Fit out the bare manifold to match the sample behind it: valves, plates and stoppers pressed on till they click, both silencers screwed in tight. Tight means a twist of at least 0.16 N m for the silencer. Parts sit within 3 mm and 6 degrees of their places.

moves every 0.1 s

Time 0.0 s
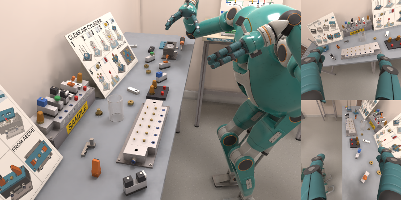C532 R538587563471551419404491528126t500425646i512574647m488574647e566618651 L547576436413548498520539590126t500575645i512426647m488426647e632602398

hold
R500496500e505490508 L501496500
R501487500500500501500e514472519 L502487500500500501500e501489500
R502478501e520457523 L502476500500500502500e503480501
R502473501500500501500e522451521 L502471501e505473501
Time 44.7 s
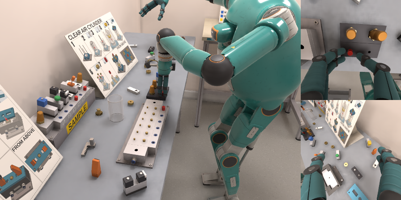C532 R500587628443564449433500574126t500425646i512574647m488574647e601572681 L515637497500600499521501598024t500521646i512481647m488480646e550581431

Lt500495500i500506500
L500501500t500495500i500506500m500505500
Lt500495500i500506500m500505500
Lt500495500i500506500m500505500
Lt500495500i500506500m500505500
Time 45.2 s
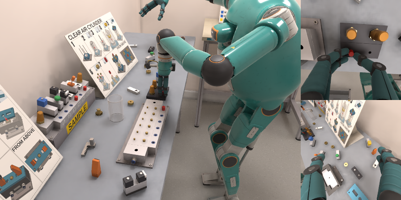C532 R500587628443564449433500574126t500425646i512574647m488574647e601572681 L515637497500600499521501598009t500514646i512488647m488487646e550581431

Lt500499500i500501499m500505500
Lm500505500
Lm500505500
Lm500505500
Lt500495498i500504499m500501499
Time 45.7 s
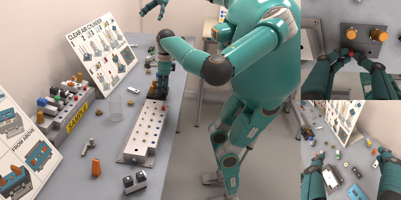C532 R500587628443564449433500574126t500425646i512574647m488574647e601572681 L515637497500600499521501598006t500514646i512487647m488494647e550581431

Lt500490496i500508497m500504497
Lt500485493i500512495m500508495
Li500513494
Lt500489495i500515494
L500498500m500503499
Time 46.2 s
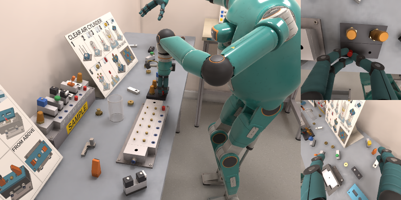C532 R500587628443564449433500574126t500425646i512574647m488574647e601572681 L515637497500600499521501598000t500509644i512487647m488499643e550581431

L500489500
L500478498
L500468493
L499462485500500501500
L498464472500500502500
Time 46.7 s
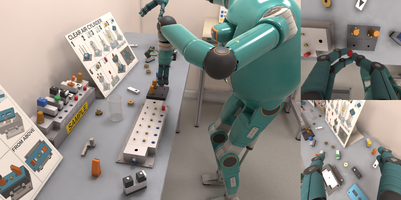C532 R500587628443564449433500574126t500425646i512574647m488574647e601572681 L515622493498600500521501598000t500509644i512487647m488500643e551574429

L497470459500500502500
L497481450500500502500
L496490447499500502500
L496498446498500501500
L495503446498500501500
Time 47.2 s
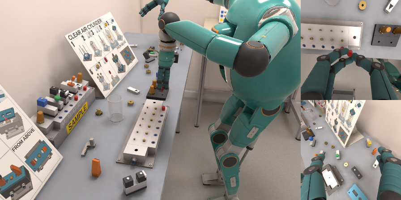C532 R500587628443564449433500574126t500425646i512574647m488574647e601572681 L513615465495600498521503598000t500509644i512487647m488500643e566565414

L495507447497500500500t500491496i500516493
L496511451497500499500
L497514458497500499500
L497516467
L498517479498500499500
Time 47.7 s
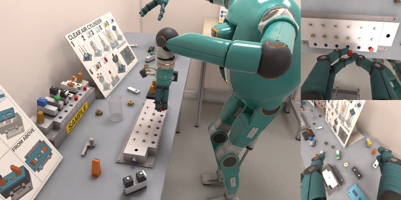C532 R500587628443564449433500574126t500425646i512574647m488574647e601572681 L511622442496600494521506598000t500509644i512487647m488500643e577563408

L499515490
L499510497
L499504499
hold
hold
hold
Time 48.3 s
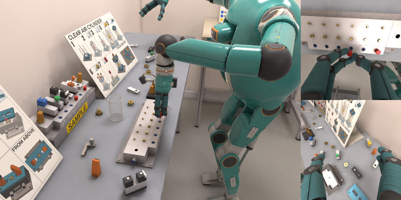C532 R500587628443564449433500574126t500425646i512574647m488574647e601572681 L511626441497600493521507598000t500509644i512487647m488500643e577564407

L499503500502500500500
L498506499503500500500t500491497i500517493
L498506499
L499505500
hold
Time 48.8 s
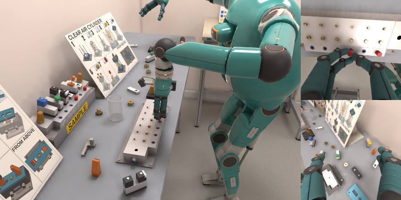C532 R500587628443564449433500574126t500425646i512574647m488574647e601572681 L510628441497600496521505598000t500509645i512488647m488500643e577565407

L500502500
hold
hold
hold
L500500500501500500500
L501501500
